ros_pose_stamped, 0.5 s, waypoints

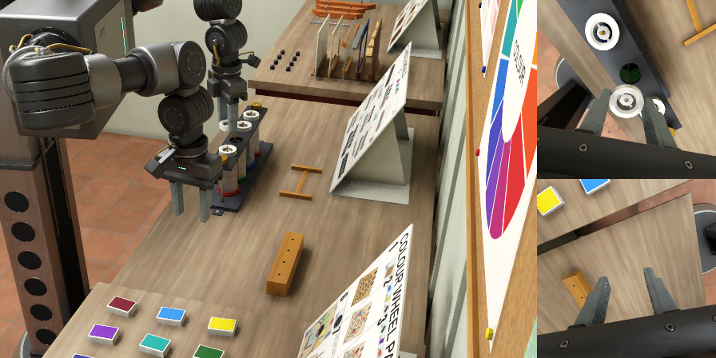R 381 -392 182, 0 0 -100, -96 29 0, 44. L 390 6 171, 0 0 -100, 59 -81 0, 40. Base. Camera 600 -1370 860, -7 85 -52, 100 9 2
right_pose: {position: {x: 0.3808, y: -0.3921, z: 0.1820}, orientation: {x: -0.594, y: 0.804, z: 0.000, w: 0.002}}
right_gripper: {position: 0.0438}
left_pose: {position: {x: 0.3903, y: 0.0065, z: 0.1713}, orientation: {x: -0.952, y: -0.307, z: -0.001, w: 0.000}}
left_gripper: {position: 0.0399}
base: {forward: 0.0000, left: 0.0000, turn_left: 0.000}

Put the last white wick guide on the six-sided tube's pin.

right_pose: {position: {x: 0.3812, y: -0.3912, z: 0.1821}, orientation: {x: -0.594, y: 0.804, z: 0.000, w: 0.001}}
left_pose: {position: {x: 0.4046, y: 0.0212, z: 0.1519}, orientation: {x: -0.949, y: -0.314, z: 0.000, w: 0.000}}
left_gripper: {position: 0.0005}
